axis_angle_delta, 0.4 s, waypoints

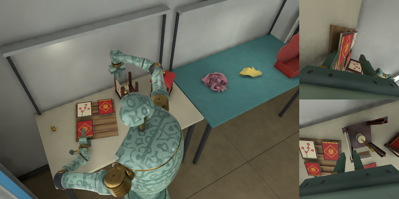R 478 -498 231, 0 0 -100, -61 -79 0, 22. L 514 -61 51, 56 -79 -26, 15 -21 97, 64. Base. Camera -204 544 1445, 24 -60 -77, -91 -41 3

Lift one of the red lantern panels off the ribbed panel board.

left position: 0.0 0.0 0.0; gripper: 0.0
base: 0.0 0.0 0.0
